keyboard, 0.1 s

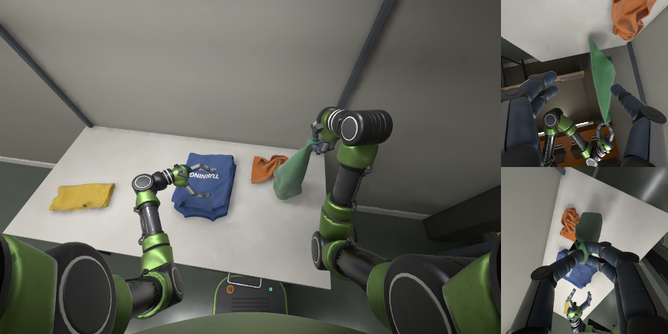R 214 518 420, 0 97 26, 34 24 -91, 0, tips 0 -8 144, 12 9 146, -12 8 145. L -173 748 396, 86 50 0, 17 -29 94, 80, tips 0 49 146, 12 -48 147, -12 -48 147. Base. Head 0 57. Camera 1831, 0 85 53, 100 0 0

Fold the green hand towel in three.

R> a1 r1 s1 L> a1 s1 B -25 10 -1.5
